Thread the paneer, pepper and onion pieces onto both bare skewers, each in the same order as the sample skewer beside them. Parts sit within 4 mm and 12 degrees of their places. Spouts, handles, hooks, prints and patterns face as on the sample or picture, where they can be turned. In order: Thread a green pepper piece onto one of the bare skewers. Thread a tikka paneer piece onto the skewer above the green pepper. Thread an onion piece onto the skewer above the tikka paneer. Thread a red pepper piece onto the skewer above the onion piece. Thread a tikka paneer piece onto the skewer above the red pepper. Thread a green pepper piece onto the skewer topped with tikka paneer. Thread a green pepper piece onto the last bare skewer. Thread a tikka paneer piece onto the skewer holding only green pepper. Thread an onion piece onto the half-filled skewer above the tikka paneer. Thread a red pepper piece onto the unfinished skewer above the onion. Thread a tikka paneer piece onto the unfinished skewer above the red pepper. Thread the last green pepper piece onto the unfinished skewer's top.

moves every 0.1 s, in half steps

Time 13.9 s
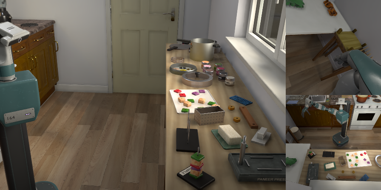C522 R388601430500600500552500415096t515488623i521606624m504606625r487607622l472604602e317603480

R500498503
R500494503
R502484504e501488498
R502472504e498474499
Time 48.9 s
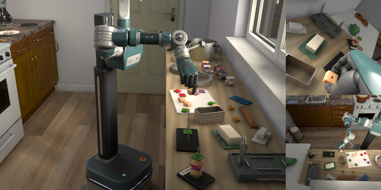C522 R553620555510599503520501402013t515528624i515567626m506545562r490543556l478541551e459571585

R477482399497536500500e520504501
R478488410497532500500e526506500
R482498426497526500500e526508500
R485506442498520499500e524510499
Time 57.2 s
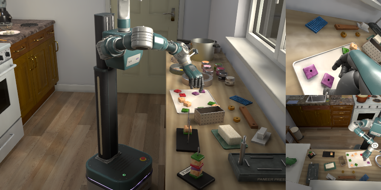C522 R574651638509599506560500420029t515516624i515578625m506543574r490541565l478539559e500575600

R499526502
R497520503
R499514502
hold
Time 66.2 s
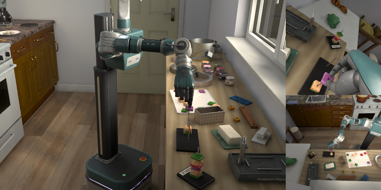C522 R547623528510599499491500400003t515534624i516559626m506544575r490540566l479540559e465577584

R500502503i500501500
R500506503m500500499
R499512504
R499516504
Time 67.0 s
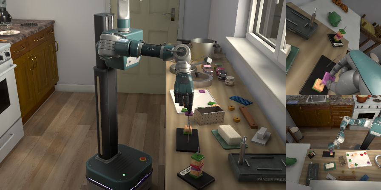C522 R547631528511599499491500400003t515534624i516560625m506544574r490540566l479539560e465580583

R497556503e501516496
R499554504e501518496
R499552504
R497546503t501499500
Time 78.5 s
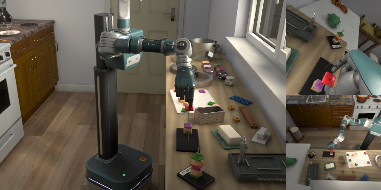C522 R547623528511599500491501400020t515523624i514572625m506544569r490541560l478540555e466577584

Ri500499500m500500506r500500502
Rt500502500i500498500r500499506l501499504
R497498503t500508500i500492500
R497498503497500500500t500511500i501489500
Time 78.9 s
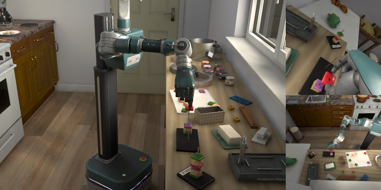C522 R547623528510599499491500400013t515527624i515568625m507543574r490540566l479539559e466577584

R497498503t501501500i501498500r500500501
Rt501505499i501494499m500500499r500500498l500500499
Rt500502500i500496500m500500501r500501500l500501500
Ri500497500r500500501
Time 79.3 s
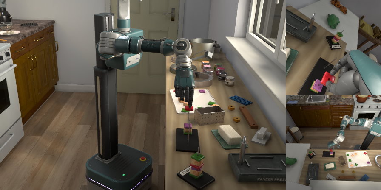C522 R547623528510599498491499400005t515532624i516561625m507544574r490540566l479539559e465577584

Rt500502501i500498501r500500501l500500501
Rt500502499i500497499m500500499l500499500
Rt500501500i500499500m499500500
R497502503
R497506503
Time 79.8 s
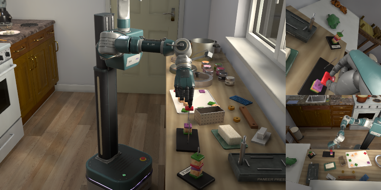C522 R547624528510599498491499400003t515534624i516559625m506544574r490540566l478539559e465577584

R500512503
R500516503e504500501
R500530503e504506498
R500546503
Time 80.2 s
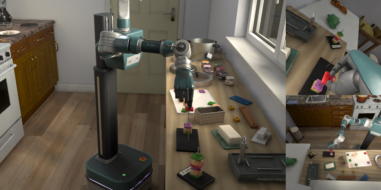C522 R547625528511599498491499400003t515534624i516560625m506544574r490540566l478539559e465577584

R499560502
R499566502
R497562503t501499501
R497556503
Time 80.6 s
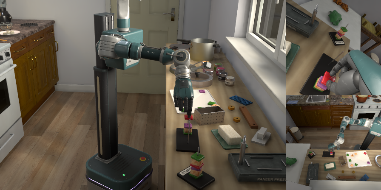C522 R547635528511599498491499400003t514534624i516559625m506544574r490540566l478539559e465581583

R497546503i499501501
R499534504
R499526504
R497520503i500502500
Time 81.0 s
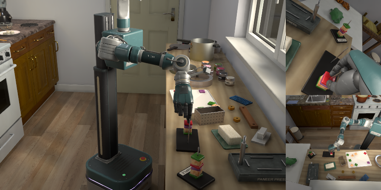C522 R547640528511599498491499400002t514534624i516559626m506544574r490540566l478539559e465583582

R499518502t502498500
hold
Ri499502500
hold
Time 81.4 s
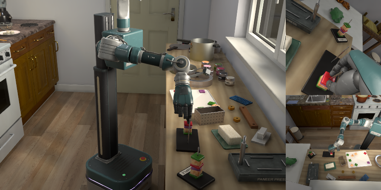C522 R547641528511599498491499400003t515533624i516559625m506544575r490540566l478539559e466584582

R499510504t502496501i499506501
R499504504t502489501i498513501
R499494504t502481501i499521500e500492503
R499472504t500481500i499524499
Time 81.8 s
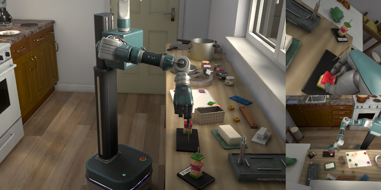C522 R547641528510599499491499400019t516524625i515571626m506544575r490540566l478539559e466583582

R501444506t499490499i500510499
R506422515500498500500t499498499i501499500
R516414528500492500500t499502500i501495501
R537436559500480500500m501500500e510472510
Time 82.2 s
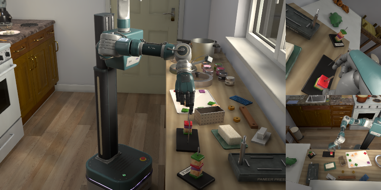C522 R549626531511599499494500400032t515515624i515579625m506544574r490540566l478539559e465578584

R557472588500470500500i500498500e515478510
R569502602500464500500e521492506
R569518605500462500500e525500505
R569524605501464498500e529504506
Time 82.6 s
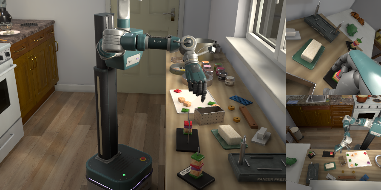C522 R563625551510599501519499402030t515516625i515577625m507544574r490540566l478539559e469575586

R569522605501464498500e536502509
R568522607500462500500
R566526605500462500500
R564538599500464500500e550514512
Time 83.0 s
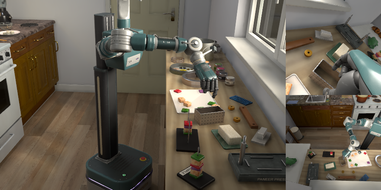C522 R578630574509599504546499411030t515516625i515577625m507544574r490540566l478539559e478575588

R559550589501466498500e550518512
R546560571501470498500e536526506
R531564551501476498500e529532503
R518552532
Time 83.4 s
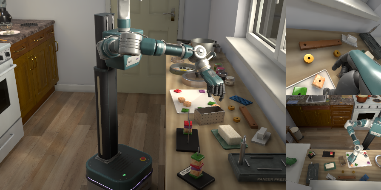C522 R588643589508599507564500424030t515516625i515577625m507544574r490540566l478539559e487580590

R510536519500496500500
R502518510
R500504503
hold
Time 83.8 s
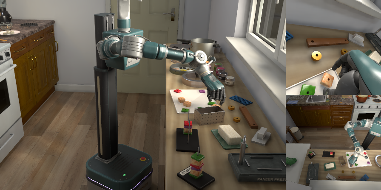C522 R590648591508599507566500425030t515516625i515577625m507544574r490540566l478539559e489582590

hold
R497506503
R497514503
R497522503
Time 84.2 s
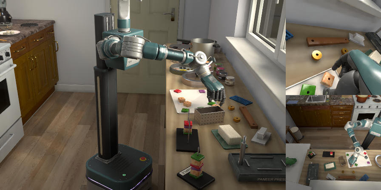C522 R590649591508599507566500425030t515516625i515577625m507544574r490540566l478539559e489583590

R499524502500498500500
R499520502
R499514502500500500500
hold
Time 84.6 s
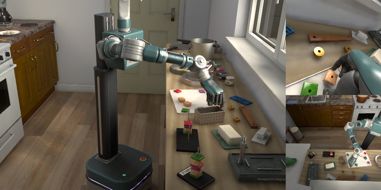C522 R589654591508599507566500425030t515516625i515577625m507544574r490540566l478539559e490586589

hold
hold
Rt500505500i500495500
Rt500511500i500489500
Rt500512500i500488500
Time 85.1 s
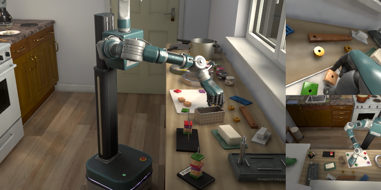C522 R589654591508599507566500425022t515520625i515572625m507544574r490540566l478539559e490586590

Rt500512500i500488500
Rt500506500i500493500
Rt500503498i500496498m500500499r500500499l501501500
Rt501508497i502492497m500500497r500500497l501501498
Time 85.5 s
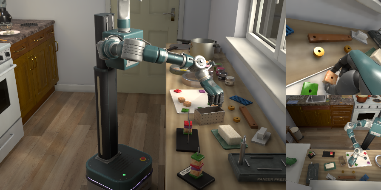C522 R589654591508599507566500425014t515526625i515566626m507544574r490540566l479539559e490586590

Rt501510497i502491497
Rt501511498i502490498m500500497r500500497l501500497
Rm500500497r500500497
Rm500500497r500500497l500500498
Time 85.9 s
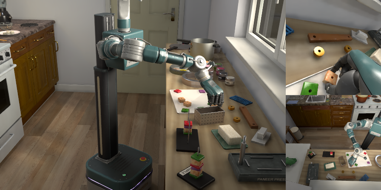C522 R589654591508599507566500425013t515527624i516566626m507544570r490540562l479539556e490586590

Rm500500497r500500497l500500498
hold
R499492504m500500497r500500497l500501498
R499480504
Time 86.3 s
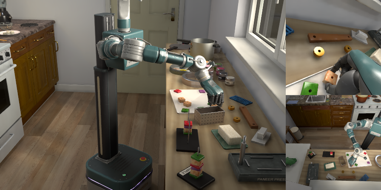C522 R589654591508599507566500425013t515527625i516566626m507544567r490540559l479540554e490586590

R499464502m500500497r500501498l500501498e497482503
R499448502e496474505
R493434492500508500500e492472504
R480426476500520500500m500501498r499501499l500501499e486472501
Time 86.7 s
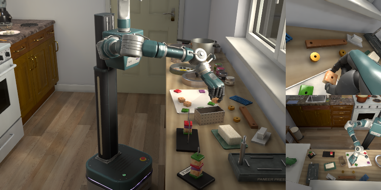C522 R589643590508599507564500424013t515527625i516566626m507544564r491541557l479541552e488580590

R465430451500528500500e471472497
R447448426500532500500e459480490
R437460410499534502500r500502499e454488486
R435464406499534502500e456492487
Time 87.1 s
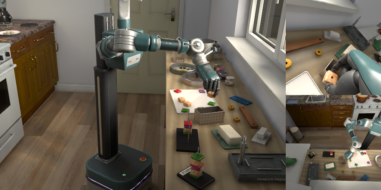C522 R578631575510599505545500411014t515527625i516566626m507545562r490542556l478542551e479575588

R435464409499534502500e460496488
R435464409500536500500e464496491
R436464407500536500500e469496493
R434464407499534502500e475496495
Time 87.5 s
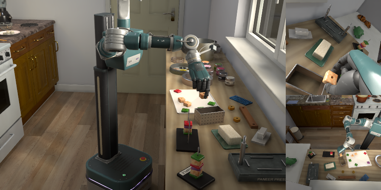C522 R564624554511599503520501402014t515527625i516566626m507545562r490543556l478542551e471574586

R437468413499532502500e480498496
R442476419497530500500e487502497
R451486430497526500500e493506497
R459496443500522500500e498508496
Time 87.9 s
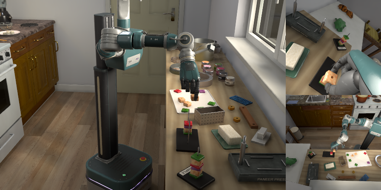C522 R552619535511599500497500400014t515527625i516566626m507545562r490543556l478542551e467574585

R469504459500516500500
R479508472
R489506486
hold
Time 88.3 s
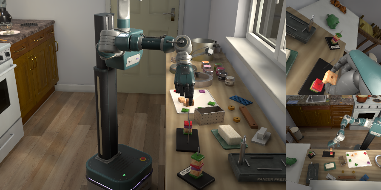C522 R547620528511599499490500400014t515527625i516566626m507545562r490543556l478542551e466575585

R499498502
hold
hold
R499506504t502513497i501486496
R498514506t502514496
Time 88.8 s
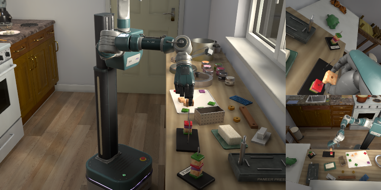C522 R547621528511599499491500400013t515527625i516566626m507545562r490543556l478542551e466576584

R499516504t502515496i501485495
R500512503
R500510503
R499508504
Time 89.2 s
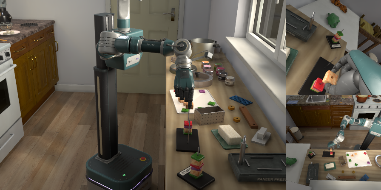C522 R547624528511599499490500400013t516527624i515565625m507545562r490543556l478542551e465577584

R499508504
R499506504
R500506503
R500506503
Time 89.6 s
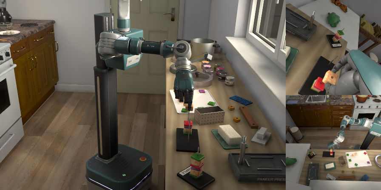C522 R546626528511599499490500400013t516527624i515565625m507545562r490543556l478542551e465578584

R499508504
R499512504
R499518504
R499524504
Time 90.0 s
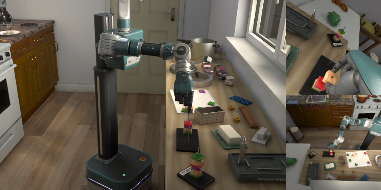C522 R546629528511599499490500400013t516527624i515565625m507545562r490543556l478542551e465579583

R499530504
R499538504e504508498
R499538504e504510498
R500532503t500514496
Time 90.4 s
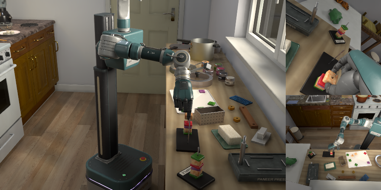C522 R546636528511599499490500400013t516528624i515566625m507545562r490543556l478542551e465581583

R500524503
R499514504
R497508503
R497506503
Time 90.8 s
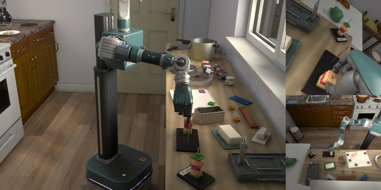C522 R547640528511599499490500400012t515528624i515566625m507545562r490543556l478542551e465583582

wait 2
R500502503t500507498i501492498
R500500503t500499500i500499500
R499498504i500501500
R497494503t500499500i500501500
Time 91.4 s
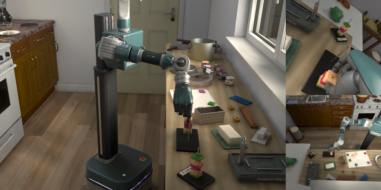C522 R547640528511599499490500400015t515526624i515568625m507545562r490543556l478542551e465583582

R499490502t500498500i500501500
R500482503t500498500i500502500
R499464504t500491500i500508500m500499504r500498503l501498502
R501446506t500491500i500509500m500499506r500497504l501498503
